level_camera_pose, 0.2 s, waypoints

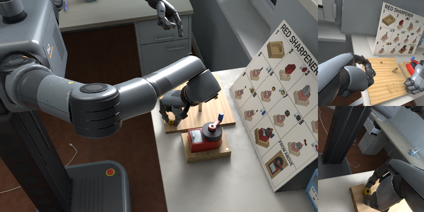R -12 781 707, -3 100 1, -74 -3 68, 5, tips 18 32 124, 25 61 125, 6 45 63, -14 43 56. L -31 624 982, -18 58 -79, -94 -35 -4, 0, tips 35 -77 94, 30 -110 121, 6 -40 65, -13 -37 60. Base. Camera 1690, -5 71 70, 100 7 0
R497695427497600501426497568005t500500500i500500500m500500500r500500500 L492656496482558421406465496000t500500500i500500500m500500500r500500500 B500500500

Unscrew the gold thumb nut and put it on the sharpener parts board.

R497695427497600501426497568000t501506498i500494498 L492656496481558421406465496000
